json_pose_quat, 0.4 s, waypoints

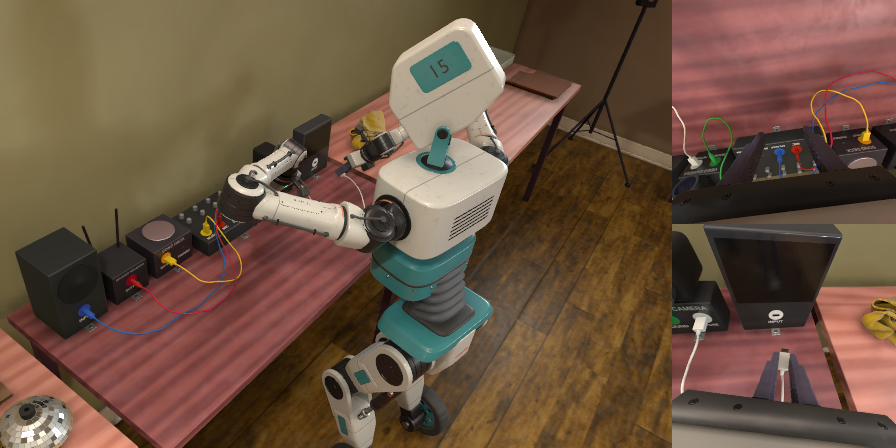R 568 -213 75, 64 -2 -76, -4 -100 -1, 18. L 439 241 163, 33 6 -94, -19 98 0, 70. Base. Camera -583 1074 1180, 52 -59 -61, -68 -72 11
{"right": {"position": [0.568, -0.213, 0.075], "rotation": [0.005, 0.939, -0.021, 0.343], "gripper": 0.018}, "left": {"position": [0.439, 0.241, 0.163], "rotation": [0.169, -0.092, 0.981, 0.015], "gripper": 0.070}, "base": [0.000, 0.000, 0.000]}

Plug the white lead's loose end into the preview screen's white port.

{"right": {"position": [0.629, -0.199, 0.072], "rotation": [-0.036, 0.924, 0.085, 0.371], "gripper": 0.000}}
